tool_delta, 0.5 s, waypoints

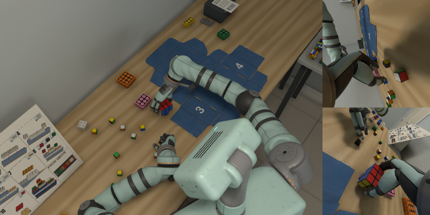R -4 1151 739, 0 100 0, -80 0 -59, 53, tips 13 5 105, 20 71 106, 6 70 106. L -19 1141 574, -58 67 46, -63 -1 -78, 17, tips 13 -19 104, 13 -61 106, 6 -37 60. Base. Camera 1185, -1 84 54, 100 1 0

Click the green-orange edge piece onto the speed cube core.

R509512459490498518482t505554479i497472493m499473489 L448576535504563507501t500500500i499500500m500500502 B500500500
